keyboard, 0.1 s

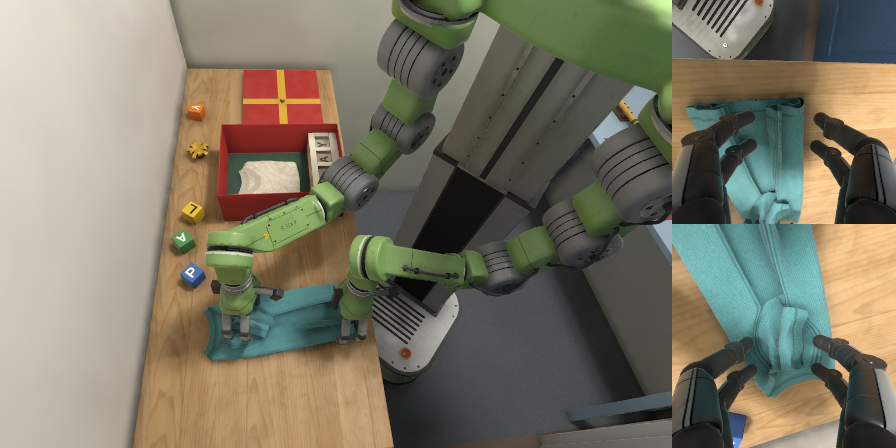R -124 843 280, 1 99 -13, -10 -13 -99, 65, tips 18 -41 147, 18 40 147, -18 40 147, -18 -40 147. L 104 853 281, -9 98 -15, 12 -14 -98, 65, tips 18 41 147, 18 -40 147, -18 -41 147, -18 40 147. Base. Camera 894, 8 84 54, 100 -10 0

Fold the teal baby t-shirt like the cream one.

R> d2 r1 s2 i1 z3 thumb 0 -2 0 index 0 2 0 middle 0 2 0 ring 0 -2 0 L> d1 r2 s2 i1 z4 thumb 0 1 0 index 0 -2 0 middle 0 -2 0 ring 0 1 0
